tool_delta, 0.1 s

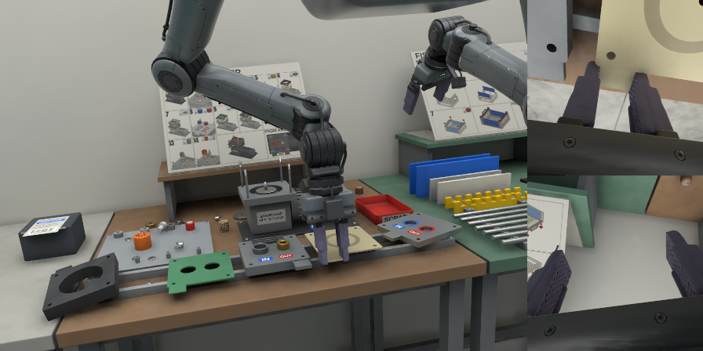R 416 133 1181, -5 79 61, -90 23 -37, 94. L 103 369 784, 4 99 -16, 99 -1 17, 31. Base. Camera 1268, -2 24 97, 100 9 0

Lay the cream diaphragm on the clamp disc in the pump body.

R500500500 L501497459500500500469 B500500500
